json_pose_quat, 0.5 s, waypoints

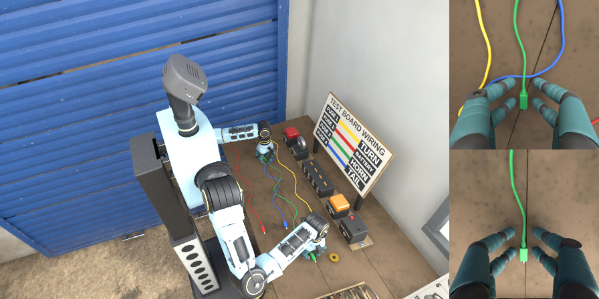R 358 -310 815, 0 0 -100, 100 -8 0, 26, tips 19 -21 131, 19 21 131, -19 21 131, -19 -21 131. L 416 226 815, 0 0 -100, -98 -18 0, 25, tips 18 21 131, 19 -21 131, -19 -21 131, -19 21 131. Base. Camera 11 -684 1922, 15 69 -71, 93 -34 -14
{"right": {"position": [0.358, -0.310, 0.815], "rotation": [0.001, 0.733, 0.680, 0.000], "gripper": 0.026, "thumb": [0.019, -0.021, 0.131], "index": [0.019, 0.021, 0.131], "middle": [-0.019, 0.021, 0.131], "ring": [-0.019, -0.021, 0.131]}, "left": {"position": [0.416, 0.226, 0.815], "rotation": [0.001, -0.769, 0.640, 0.000], "gripper": 0.025, "thumb": [0.018, 0.021, 0.131], "index": [0.019, -0.021, 0.131], "middle": [-0.019, -0.021, 0.131], "ring": [-0.019, 0.021, 0.131]}, "base": [0.000, 0.000, 0.000]}

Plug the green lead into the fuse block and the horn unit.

{"right": {"position": [0.358, -0.309, 0.814], "gripper": 0.027, "thumb": [0.019, -0.022, 0.132], "index": [0.019, 0.021, 0.130], "middle": [-0.019, 0.021, 0.130], "ring": [-0.019, -0.022, 0.130]}, "left": {"position": [0.423, 0.222, 0.813], "rotation": [0.001, -0.769, 0.639, 0.000], "gripper": 0.026, "thumb": [0.019, 0.020, 0.131], "middle": [-0.019, -0.021, 0.130]}}
